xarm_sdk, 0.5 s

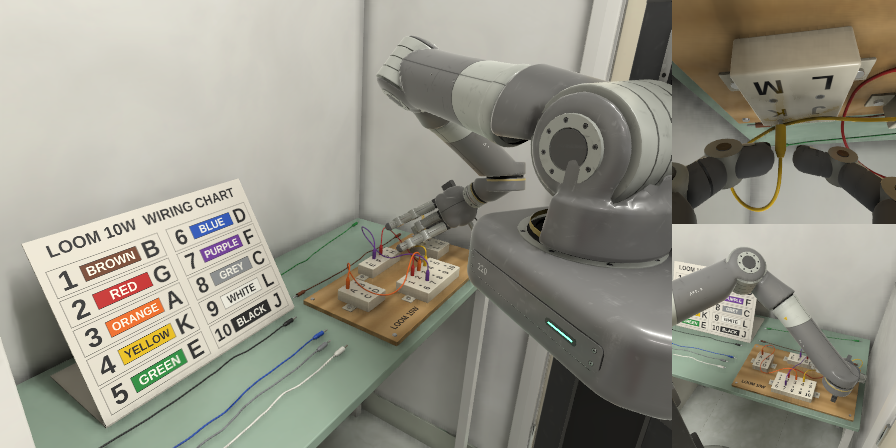R -94 -675 65, 37 -63 -68, 89 45 7, 13, tips 0 -20 158, 30 125 157, 0 17 160, -30 126 156. Base. Camera 464 377 562, -27 -88 -38, -96 29 1
arm.set_servo_cartesian([-94.0, -675.5, 64.8, 174.0, 46.7, 112.3])
arm.set_gripper_position(75)
arm.move_thumb(0.0, -19.8, 157.5)
arm.move_index(30.3, 124.6, 156.7)
arm.move_middle(0.0, 17.0, 160.0)
arm.move_ring(-30.3, 125.6, 156.2)
base.move(0.0, 0.0, 0.0)

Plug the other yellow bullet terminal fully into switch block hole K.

arm.set_servo_cartesian([-94.0, -675.4, 64.5, 174.0, 46.8, 112.3])
arm.set_gripper_position(0)
arm.move_thumb(0.0, -14.8, 157.6)
arm.move_index(30.3, 124.7, 156.4)
arm.move_middle(0.0, 7.4, 160.1)
arm.move_ring(-30.3, 124.1, 156.9)
